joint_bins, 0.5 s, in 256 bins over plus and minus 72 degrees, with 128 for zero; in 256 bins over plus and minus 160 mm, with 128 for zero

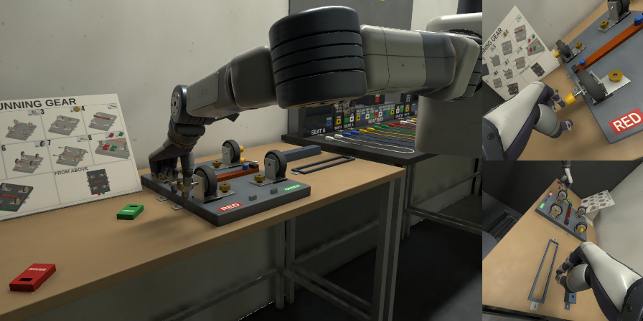R joints 126 88 -120 124 112 -61 -31, 404 -294 990, 0 0 -100, 46 89 0, 0, tips 14 38 124, 18 49 125, 6 44 69, -10 41 61, -22 40 55. L joints 102 77 -114 104 81 -41 15, 547 381 897, 0 0 -100, -96 30 0, 18, tips 15 -24 124, 15 -70 126, 6 -43 74, -10 -40 66, -21 -39 60. Torso joints 651. Base. Camera 3 945 1164, 54 -80 -25, -83 -55 -2

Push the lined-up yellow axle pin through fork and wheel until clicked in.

128 128 128 128 128 128 128 0 128 128 128 128 128 128 128 128 128 128 128 128 128 128 128 128 128 128 132 124 127 134 47 128 128 128 128 128 128 128 128 128 128 128 128 128 128 128 128 128 128 128
